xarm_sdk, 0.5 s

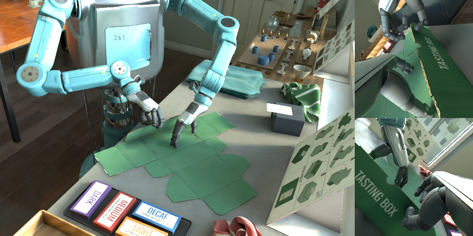R 500 -84 63, 28 7 -96, 93 22 29, 17, tips 17 24 106, 17 70 107, 6 44 74. L 539 27 16, 2 -1 -100, -28 96 -2, 96, tips 16 8 123, 21 -106 124, 4 -106 125. Base. Camera 1247 -520 688, -68 49 -55, 54 84 8
right.set_servo_cartesian([500.1, -83.8, 63.4, 163.0, 0.1, 103.4])
right.set_gripper_position(154)
right.move_thumb(16.6, 24.3, 106.2)
right.move_index(17.1, 69.9, 107.4)
right.move_middle(6.2, 43.5, 74.1)
left.set_servo_cartesian([539.1, 27.4, 15.8, -178.9, 0.6, -163.5])
left.set_gripper_position(850)
left.move_thumb(16.5, 8.0, 123.1)
left.move_index(21.5, -106.1, 124.1)
left.move_middle(4.0, -106.2, 125.3)
base.move(0.0, 0.0, 0.0)

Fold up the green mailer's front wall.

right.set_servo_cartesian([504.6, -83.4, 56.7, 165.1, 0.1, 100.5])
right.set_gripper_position(131)
right.move_thumb(16.9, 26.6, 105.2)
right.move_index(17.0, 69.9, 107.4)
right.move_middle(5.6, 43.6, 74.3)
left.set_servo_cartesian([536.3, 31.2, 6.2, -181.1, 0.0, -163.6])
left.set_gripper_position(753)
left.move_thumb(16.1, 7.7, 123.1)
left.move_index(21.5, -106.1, 124.2)
left.move_middle(4.2, -97.8, 127.3)
base.move(-0.1, 0.1, 0.0)
